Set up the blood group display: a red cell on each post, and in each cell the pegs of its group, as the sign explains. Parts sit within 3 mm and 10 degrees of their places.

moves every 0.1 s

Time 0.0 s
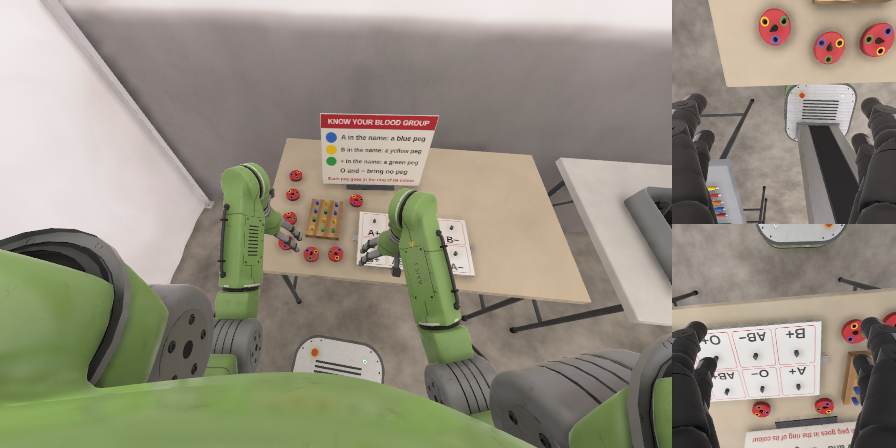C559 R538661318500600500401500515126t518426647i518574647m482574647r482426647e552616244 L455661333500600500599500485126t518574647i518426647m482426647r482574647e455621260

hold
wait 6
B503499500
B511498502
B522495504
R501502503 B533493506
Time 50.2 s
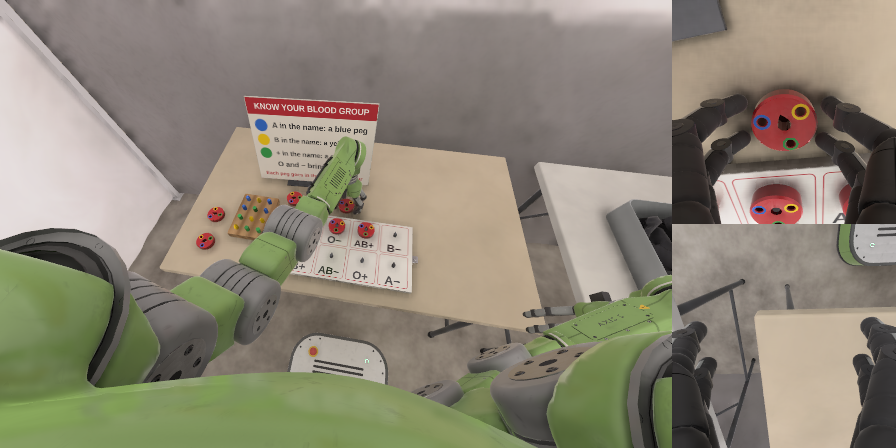C559 R641663275500600500401500516126t518426647i518574647m482574647r482426647e571615247 L510686381500600500596500472060t519538646i518461647m482462647r482538647e480611311

Lt500488500i500512500m500512500r500488500
L500500499t500495499i500508498m500508498r500492498
Lt500484495i500524492m500524492r500476492
Lt500472488i500541481m500541481r500460481
L499494500t500467485i500546477m500546477r500454476
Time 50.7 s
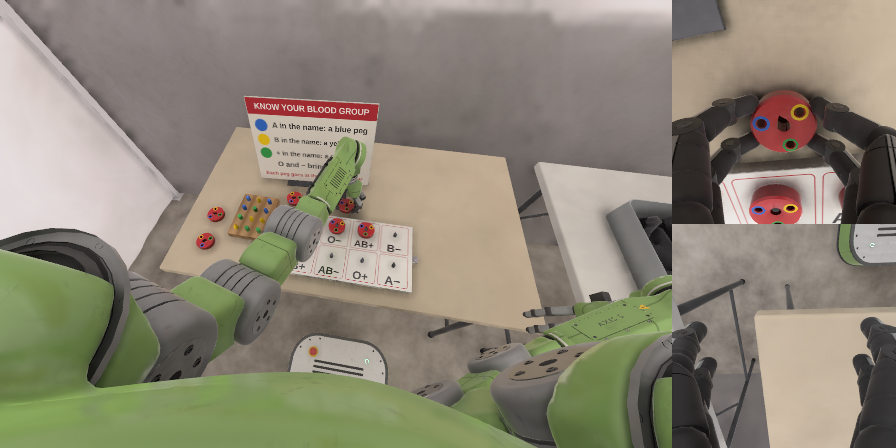C559 R641663275500600500401500516126t518426647i518574647m482574647r482426647e571615247 L510686381500600500596500472041t519528646i518471646m482471646r482529646e480611311

L499485499t500468486i500544478m500544478
L503475497t499470487i500543479m500543479r500456478
L509467492500501500500t499471488m500542480r500457479
L520466483500503500500i500542480r500458479
L533472473500505500500i500541481m500541481r500458480
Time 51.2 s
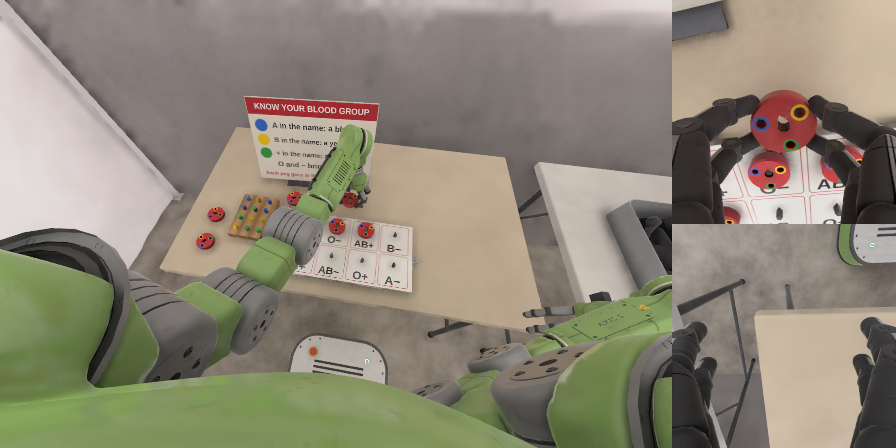C559 R641663275500600500401500516126t518426647i518574647m482574647r482426647e571615247 L515672378500600501595500470039t520527645i518472645m482472645r482528646e481609308

L542482465499507500500
L547491462499507500500t499472488m500540481r500459480
L548498461500507500500
L547503462500506500500t499472489m501540482
L542508465499506500500
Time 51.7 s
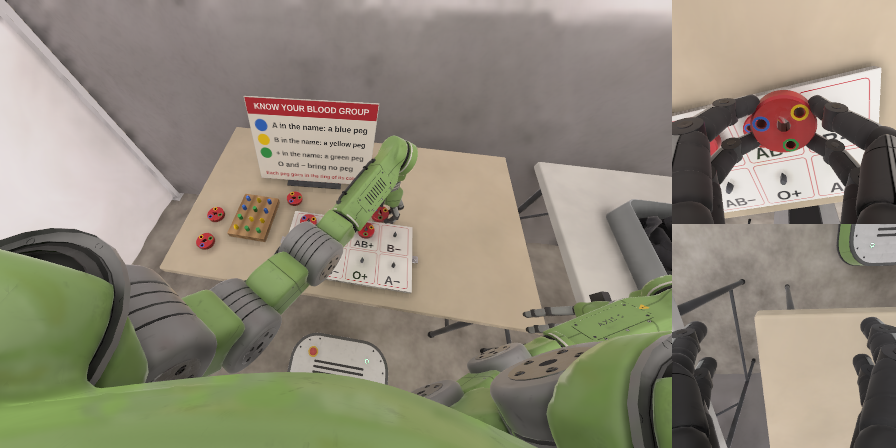C559 R641663275500600500401500516126t518426647i518574647m482574647r482426647e571615247 L539668359500600501591501458039t520527645i518472645m482472645r482528646e491609299

L535514471499505500500m501540482r501459481
L525517480m501540482r501459481
L513519488500501499500
L505514495
L500507498i501540482m501540482r501459481
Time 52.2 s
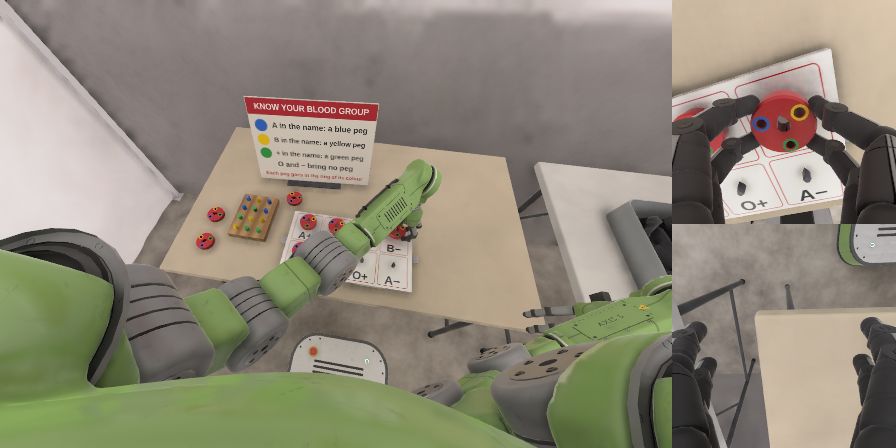C559 R641663275500600500401500516126t518426647i518574647m482574647r482426647e571615247 L551676350499600500589500454039t520527645i518472645m482472645r482528646e496611296

hold
hold
L499505499500502500500
L499510499500503500500
L499510499
